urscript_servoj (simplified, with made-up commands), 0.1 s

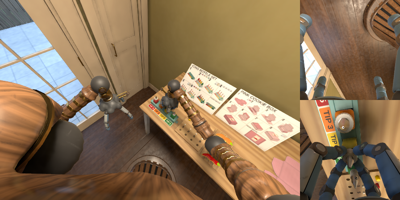R joints 19 30 -62 94 28 -108 133, 603 9 108, -1 -1 -100, 11 -99 1, 27, tips 0 -23 178, 23 0 178, 0 24 179, -24 0 179. L joints -82 -52 78 147 58 -115 136, 365 341 268, -1 0 -100, 0 -100 0, 195, tips 0 110 179, 110 0 179, 0 -110 179, -110 0 179. Torso joints 522. Base. Camera 103 24 934, 53 16 -83, 29 -96 0
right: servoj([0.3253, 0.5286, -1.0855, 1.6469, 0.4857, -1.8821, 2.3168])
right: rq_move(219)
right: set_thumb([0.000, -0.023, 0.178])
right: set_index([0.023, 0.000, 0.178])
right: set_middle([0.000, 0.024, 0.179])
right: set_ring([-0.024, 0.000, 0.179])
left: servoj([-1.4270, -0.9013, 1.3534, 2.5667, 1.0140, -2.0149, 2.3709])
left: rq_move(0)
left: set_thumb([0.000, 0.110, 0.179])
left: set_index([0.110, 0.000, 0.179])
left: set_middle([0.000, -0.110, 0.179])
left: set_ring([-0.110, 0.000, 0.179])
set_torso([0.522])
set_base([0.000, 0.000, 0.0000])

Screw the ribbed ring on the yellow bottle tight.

right: servoj([0.3239, 0.5302, -1.0840, 1.6453, 0.4873, -1.8835, 2.3172])
right: rq_move(238)
right: set_thumb([0.000, -0.014, 0.174])
right: set_index([0.011, 0.002, 0.173])
right: set_middle([-0.001, 0.010, 0.172])
right: set_ring([-0.010, -0.001, 0.172])
set_base([0.000, 0.000, 0.0001])
